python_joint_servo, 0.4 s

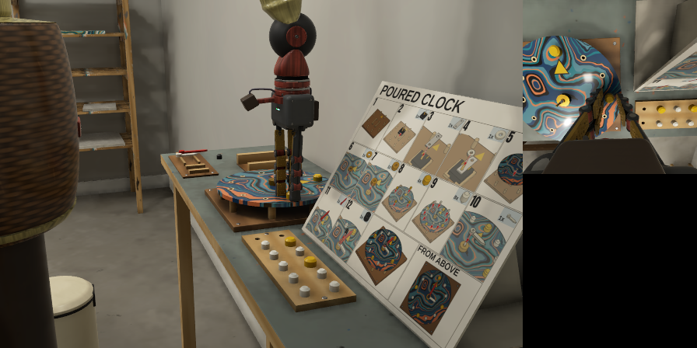R joints 12 40 42 79 0 19 -12, 571 -115 66, 0 0 -100, -1 -100 0, 28. Torso joints 472. Base. Camera 200 -1029 369, 31 91 -27, 95 -32 -1
arm.servo_j([0.212, 0.706, 0.727, 1.373, 0.003, 0.334, -0.204])
arm.gripper.move(0.028)
torso.move(0.472)
base.move(0.000, 0.000, 0.000)

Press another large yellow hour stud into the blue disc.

arm.servo_j([0.251, 0.650, 0.726, 1.414, 0.003, 0.348, -0.242])
